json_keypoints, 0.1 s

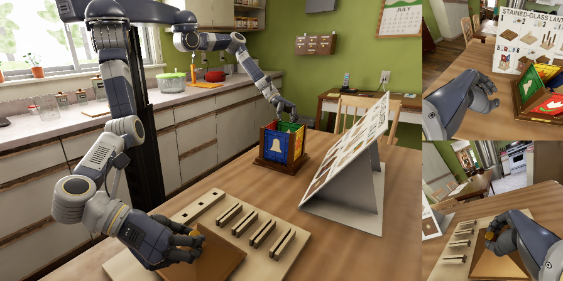R 533 -476 81, 38 73 -57, 89 -46 0, 18, tips 15 29 124, 25 61 125, 5 63 125, -9 40 61, -19 35 59. L 551 243 98, 15 -66 -73, -97 -22 0, 16, tips 15 -31 124, 21 -62 126, 4 -62 125, -12 -63 122, -28 -65 109. Base. Camera 751 -760 439, -47 80 -39, 87 49 -5
{"right": {"points": [487.3, -562.8, 149.9, 516.0, -466.8, 81.2, 549.8, -484.4, 81.2], "thumb": [14.9, 28.8, 124.0], "index": [25.0, 61.1, 125.1], "middle": [4.8, 62.6, 125.2], "ring": [-9.3, 39.7, 60.6], "little": [-18.6, 35.1, 59.2]}, "left": {"points": [533.6, 323.0, 186.2, 533.8, 239.4, 98.2, 568.7, 247.4, 98.0], "thumb": [15.1, -31.4, 124.5], "index": [20.9, -62.1, 125.6], "middle": [4.1, -62.3, 125.2], "ring": [-12.4, -63.1, 121.7], "little": [-27.7, -65.2, 109.4]}, "base": [0.0, 0.0, 0.000]}

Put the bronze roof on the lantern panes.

{"right": {"points": [486.8, -562.2, 155.5, 522.4, -469.6, 87.0, 542.8, -480.4, 87.0], "thumb": [18.8, 59.0, 112.0], "index": [21.7, 45.5, 119.1], "middle": [5.4, 47.5, 118.1], "ring": [-9.5, 39.8, 60.3], "little": [-17.6, 35.3, 59.7]}, "left": {"points": [533.4, 322.9, 186.2, 533.7, 239.3, 98.3, 568.5, 247.2, 98.2], "thumb": [15.2, -31.3, 124.5], "index": [21.0, -62.3, 125.7], "middle": [4.1, -61.9, 125.4], "ring": [-12.4, -63.0, 121.7]}, "base": [0.0, 0.1, 0.000]}
